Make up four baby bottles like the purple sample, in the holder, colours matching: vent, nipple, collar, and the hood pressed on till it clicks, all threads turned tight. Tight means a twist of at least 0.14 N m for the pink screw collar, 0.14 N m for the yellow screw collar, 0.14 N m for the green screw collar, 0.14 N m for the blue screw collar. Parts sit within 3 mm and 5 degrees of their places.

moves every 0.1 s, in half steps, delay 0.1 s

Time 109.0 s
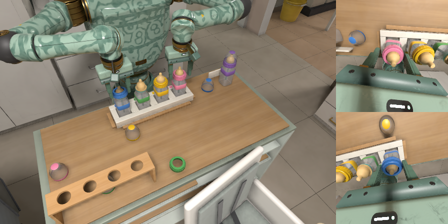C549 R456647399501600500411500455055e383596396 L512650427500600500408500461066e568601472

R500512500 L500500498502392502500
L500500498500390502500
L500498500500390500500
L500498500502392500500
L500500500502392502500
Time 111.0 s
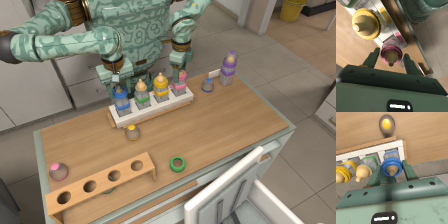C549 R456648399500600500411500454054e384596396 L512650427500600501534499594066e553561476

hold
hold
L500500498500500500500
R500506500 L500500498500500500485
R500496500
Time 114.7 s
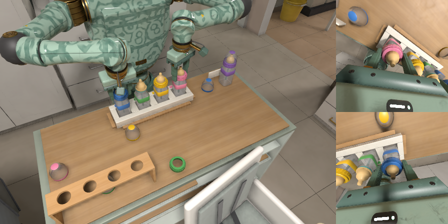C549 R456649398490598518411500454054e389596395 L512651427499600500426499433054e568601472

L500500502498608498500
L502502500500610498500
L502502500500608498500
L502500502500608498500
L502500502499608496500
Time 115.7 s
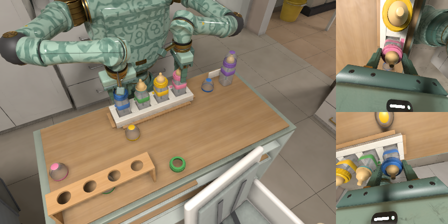C549 R456649398490598518411500454054e389596395 L512651427500600500476500597054e564619471

L500500500500546500500
L500500500500522500500
hold
hold
R500500500
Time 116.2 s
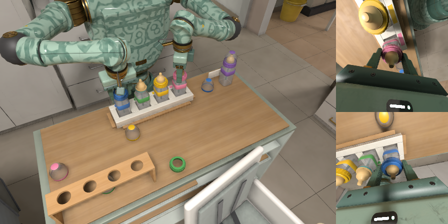C549 R456649398490598518411500454054e389596395 L512651427500600500517500599054e563623471

hold
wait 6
R500498500500500500512 L498498500500500500512
hold
R500500502496500499500 L500498500500494500500
R498500502480500489500 L500500502500470500500
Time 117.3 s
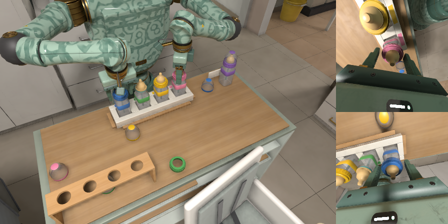C549 R456649398491598518411500454066e389596395 L512651427500600500516500599066e563623470

R498500502467496481500 L498500502500440500500
R499498504475468483500 L498498502500414500500
R500498502491434493500 L498498502500398500500
R500500500498408498500 L500500500502394502500e510464503
R500500500500392500500 L500500500502392502500
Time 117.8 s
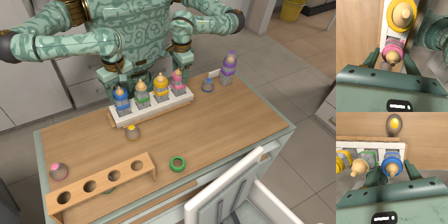C549 R457649398500600500431500428066e384596396 L512651427500600500448500585066e565616471

R498498500500384500500 L498498500500392500500
R498498502500384500500 L500498502500394500500
R500500502500384500500 L500498502500392502500e507466505
R500500502500384500500 L500498500500392502500
R500498500500384500500 L498498500500394500500
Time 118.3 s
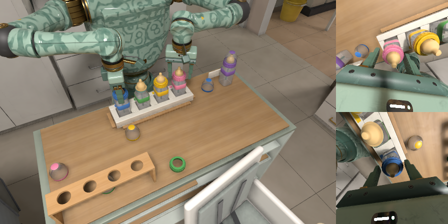C549 R456649399500600500532500405066e384591397 L512651427500600500400500500066e567605472

R500498500502384500500 L498498502500398500500
R500500502500384500500 L498500502500424500500
R500500502500384500500 L500500500500454500484
R498498502500384500500 L500498500500478500500
R500498500500384500500 L500498502500498500500
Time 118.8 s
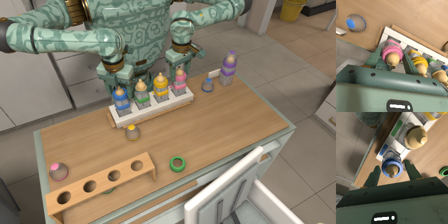C549 R456649398500600500599500485066e384587398 L512651427500600500424500435054e567597472

R500500500500384500500 L500498502500532500500
R500498500500390500500 L500500500500562500500
R498498502500416500500 L500500502500586500500
R500498502500448500484 L500500502500602500500
R500498500500476500500 L500500502500608498500
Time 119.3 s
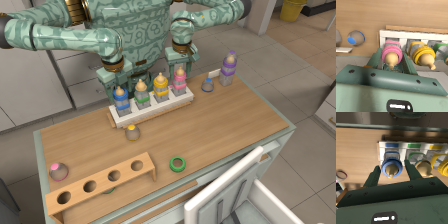C549 R456649398500600500571500570066e384584398 L512651427500600500402500480054e568601472

R500500500500498500500 L500500502500606498500e493544495
R498500502500532500500 L502500502500596498500
R500498502500564500500 L502500502500586498500
R500500502500590500500 L502500502500576498500
R500500502500600500500 L502500500500566498500
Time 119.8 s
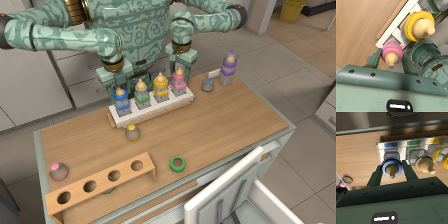C549 R456649398500600499587500549054e384584398 L511651427500600500423500563055e566611471

R500500502502580500500 L502500500498544498495
R502498502502552498500 L502500500498522498500
R502498502502540498500 L502500500500514498500
R502498502500536498500 L502500500500512500500
R502500502500536498500 L502500500500512500500
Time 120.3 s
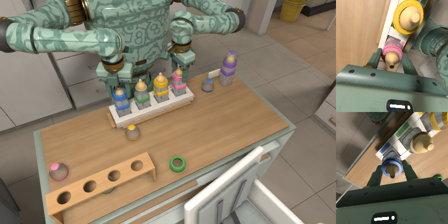C549 R456649398499600500600501490054e384587398 L511651427500600500444500583055e565614471

R502500502500542498500 L502500500500510500500
R502498502502568498500e498502500 L502500500
R502498500502596498500 L502500500500504498500
R502500500500608498500
R502500500498610500500
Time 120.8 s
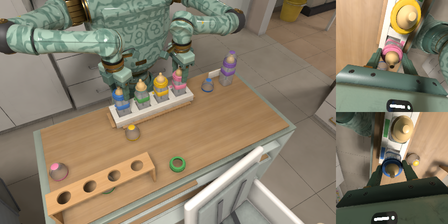C549 R456649399500600500574501432054e384588397 L511651427500600501449499586055e565615471

R502500500498610500500
R500500500500612498500
R500500500498612498500
R500500500498614500500
R502500500500612500500
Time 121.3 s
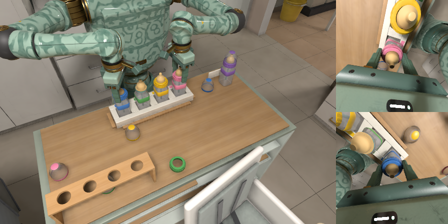C549 R456649399500600500478500402054e384592397 L511651427500600501449499586054e565615471

R500500500500612500500
R500500500498612500500
R500498500498612500500
R502500500500612500500
R502500502500612500500
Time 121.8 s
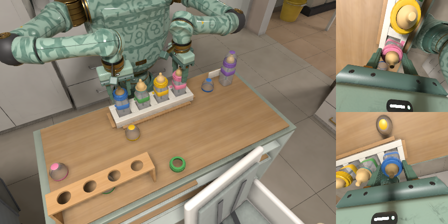C549 R456649398500600500404500471054e384597396 L511651427500600501449499586054e565615471

R502500502500612500500
R502500502500612498500
R502500502500610498500
R502500502500610498500
R502500500500612498500
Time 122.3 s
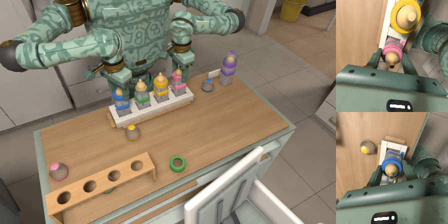C549 R456650399499600500428500569054e384603396 L511651427500600501449499586054e565615471

R502500500500612498500
R502500500500612498500
R502500500500606498500
R502498500498580500500
R502498502498548500512
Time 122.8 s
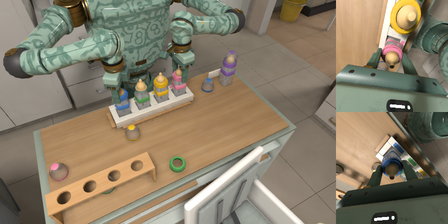C549 R456650399500600501520500598054e385610396 L511651427500600501449499586054e565615471

R502500500500522498500
hold
hold
hold
hold
R500498502500468502500 L502500500498486500500
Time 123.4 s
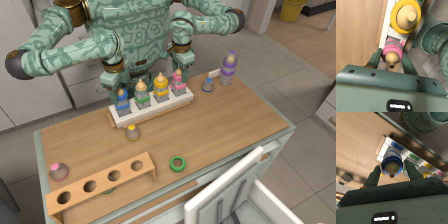C549 R456650398501600500535500594066e385612396 L511651427500600501449499586054e565615471

R500498502498434502500 L502500500498474500500
R500498502500410500500 L502500500500478498500
R500498502500396500500 L502500502500490498512
R500498500500390500500 L500500500
R500498500500388500500 L500496500
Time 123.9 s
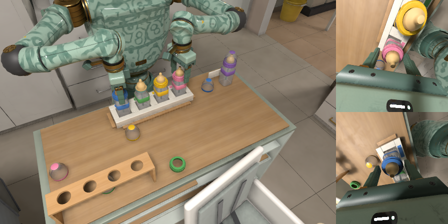C549 R456650399500600500463500593066e385607395 L512652427500600500438500578066e566614471

R500498500500388500500 L498484502
R498500502500388500500 L500468502
R498500502502388500500 L509446505500498500500
R500498502502388500500 L526432510500492500500
R500498500500388498500 L559444520500480500500
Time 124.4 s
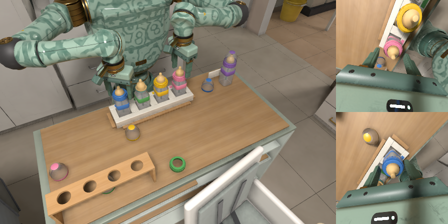C549 R456650398500600500401500513066e384601396 L513643427500600500437500577066e567608471

R500498502500390498500 L591466529500470500500e552476563
R500498502500390500500 L608476535500466500500e556488577
R500498500500388500500 L610478537500464500500
R500500500500388500500 L608478535502464500500
R500500502500388500500 L608480535502464500500
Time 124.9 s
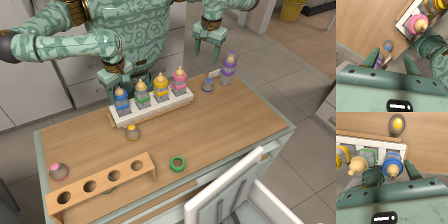C549 R456650398500600500440500420066e384596396 L539634435500600499417500555066e580600488

R500498502500388500500 L602482532500466500500
R498498502500388500500 L593482529500468500500
R498498500500390500500 L566486521502478498500
R498500500502388500500 L538492513502486498500
R500500500502388500500 L517496506
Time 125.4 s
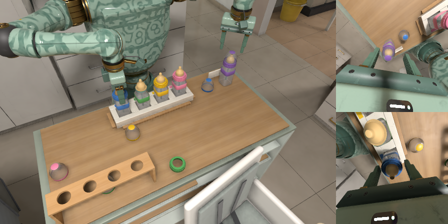C549 R456650399500600500540500408066e384591397 L562630442500600500405500531066e587597506

R500498500500390500500
R500498500500388498500 L500500502
R500498502500388498500
R498500502500388500500
R498500500500388500500
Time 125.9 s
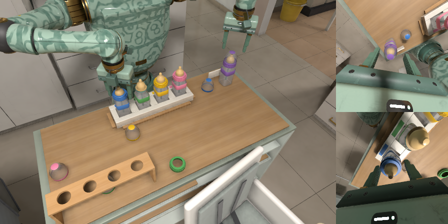C549 R456650399500600500599500489066e384587398 L564630443500600500404500530066e587597507

R500498500500388500500
R500498500500394500500
R500498502500420500500
R500500502500452500500
R498500500500478500500
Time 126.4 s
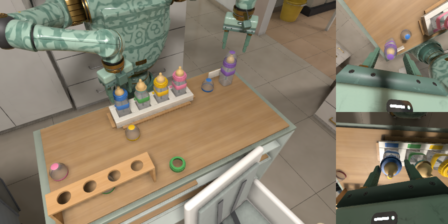C549 R457650399500600500571500570066e384584398 L564630443500600500405500530066e587597507

R498498500500494500500
hold
hold
R500500500500500500485
R500500500500504500500
R500500502500532500500
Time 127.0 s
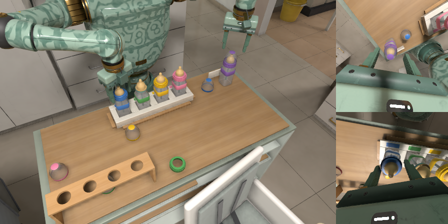C549 R456650398500600500566500575054e384584398 L564630443500600500405500530066e587597507

R500500502500564502500e502498498
R500500502500590500496
R500500502500606500500
R500500502500610500500
R500500502500612500500
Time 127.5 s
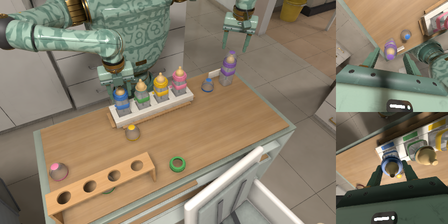C549 R456650398499600499598501520054e385585398 L564630443500600500405500530066e587597507

R500500502500612498500
R500500502500612498500
R500502502500614498500
R502502502500614498500
R502502502500612498500
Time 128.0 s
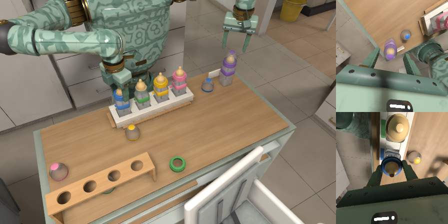C549 R456650398499600500566500425054e384589397 L563630443500600500405500530066e587597507

R500502500500612498500
R500502500500612498500
R500502500500612500500
R500502502500612500500
R500502502500614500500
